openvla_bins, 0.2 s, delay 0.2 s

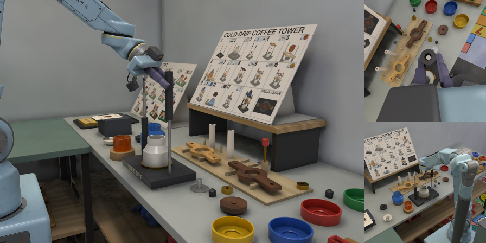R -34 -98 832, 70 69 -17, -41 20 -89, 19. Camera 1146, 0 -98 -21

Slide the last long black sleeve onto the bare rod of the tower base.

128 158 134 128 128 128 34
